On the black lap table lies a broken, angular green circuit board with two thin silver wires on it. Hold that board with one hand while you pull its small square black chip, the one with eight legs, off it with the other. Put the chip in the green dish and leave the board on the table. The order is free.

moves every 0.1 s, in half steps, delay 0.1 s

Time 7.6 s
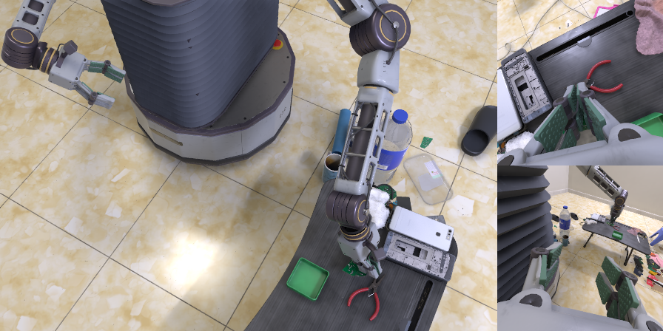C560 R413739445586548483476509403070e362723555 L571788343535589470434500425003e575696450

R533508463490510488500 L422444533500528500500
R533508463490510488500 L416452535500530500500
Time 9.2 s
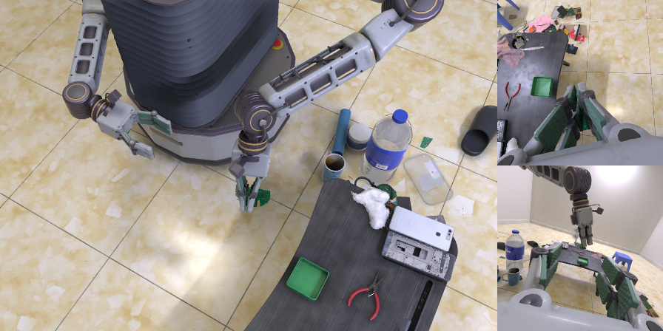C560 R442748412587507452452500412070e394732540 L496754374491589455402501522003e585678449

R522504475497506494500e495494475 L412462539500530500500
R518502478497504496500e494494477 L417462538500526500500
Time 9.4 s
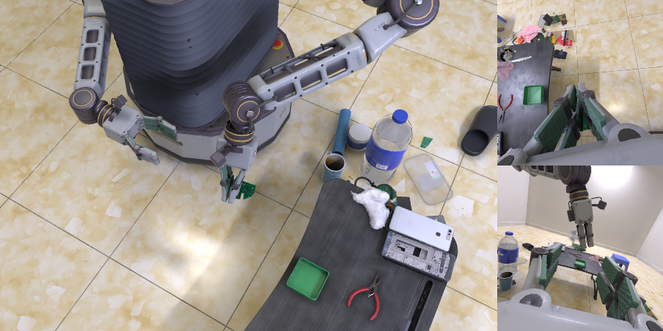C560 R445749408586503450450500413070e394731537 L486750378484589457406500534003e583681448

R516502482497504496500e496494478 L426466534500520500500
R516502483e499494479 L438472528501516503500
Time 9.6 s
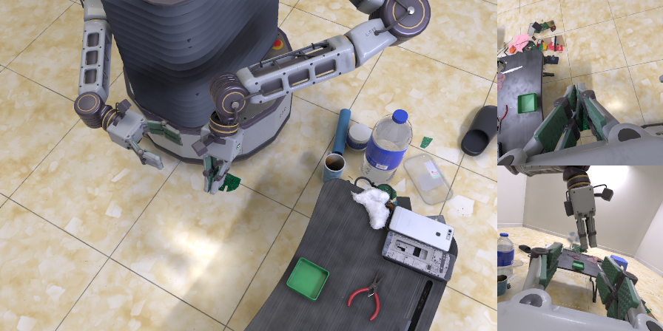C560 R448750406586502449449500414070e393730535 L477746382481589458410501543003e579686446

R514500487498502499500e499494481 L452478522501514503500
R512498490e495494484 L464484517500510500500
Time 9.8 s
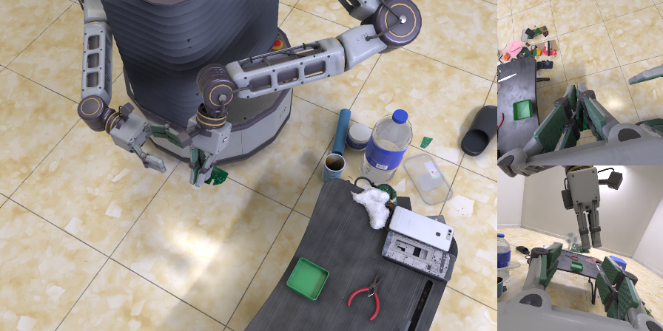C560 R449750404585500447447500415070e393730533 L470743385478589460413500549003e576689445

L479488509
hold
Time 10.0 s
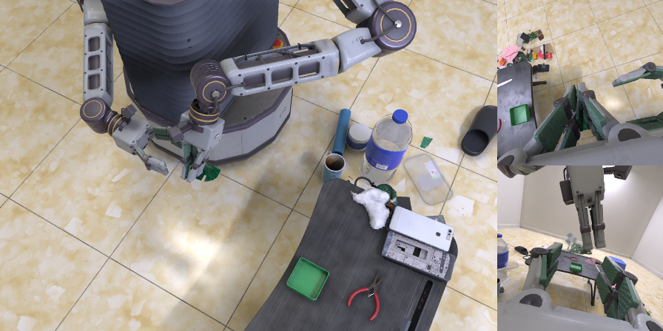C560 R451750402585500447447500415070e393729531 L466742387476589461415500552003e573692444

hold
hold
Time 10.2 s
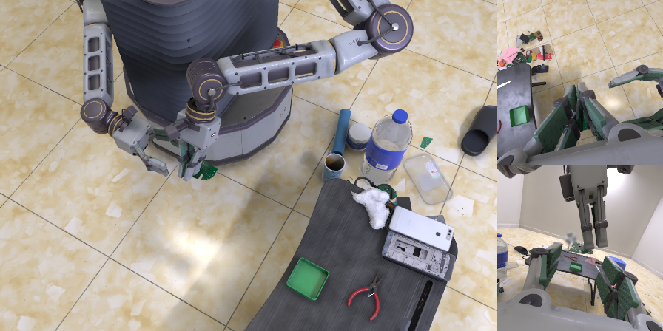C560 R451751402585500447447500415070e393729531 L465742387476589461415500553003e573692444

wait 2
R499496502
R499494502
hold
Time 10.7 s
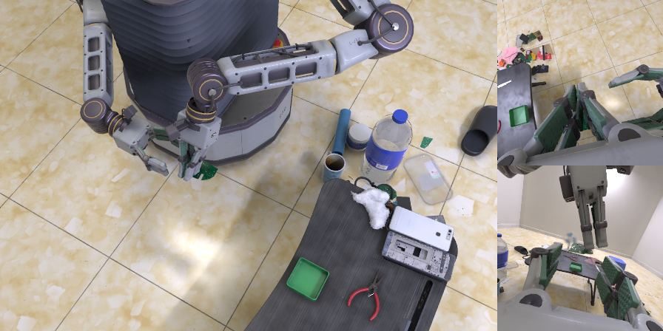C560 R451751402585500447447500415070e392729531 L465742387476589461415500552003e573692444

hold
hold
